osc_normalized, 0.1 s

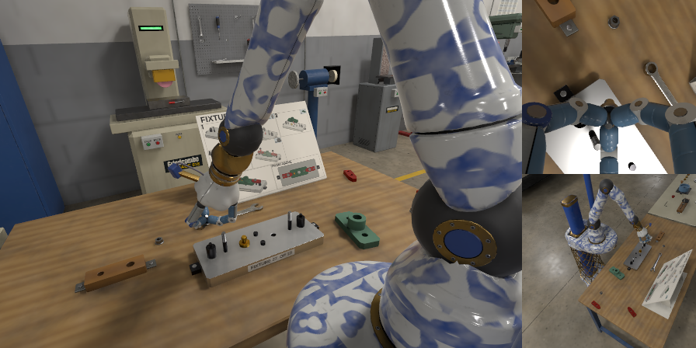R 468 190 105, 45 22 -86, 47 -88 2, 5, tips 0 -11 132, 9 6 132, -9 5 132. Base. Camera -61 296 449, 82 -39 -41, -44 -90 -4

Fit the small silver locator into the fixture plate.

[-0.029, -0.153, -0.004, -0.074, 0.151, -0.026, 1.00, 0.000, 0.000, 0.000, 0.000, 0.000, 0.000, 0.000, 0.000, 0.000, 0.000, 0.000, 0.000]
